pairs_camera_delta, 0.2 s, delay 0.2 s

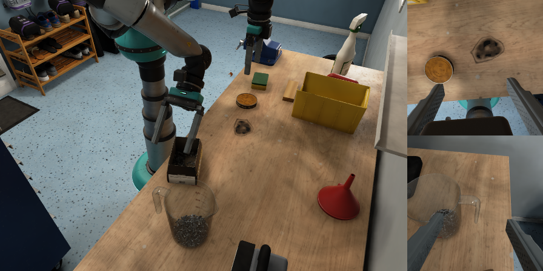R -80 21 722, -29 95 -8, -91 -25 34, 80. L 159 -232 949, -1 74 68, -46 60 -65, 80. Camera 714, 1 -73 -68

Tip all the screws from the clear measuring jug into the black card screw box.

R: position x=+0 y=+14 z=+13 rotation rx=+0.1 ry=+0.0 rz=+0.0 | L: position x=+0 y=+14 z=+13 rotation rx=+0.0 ry=+0.0 rz=+0.0
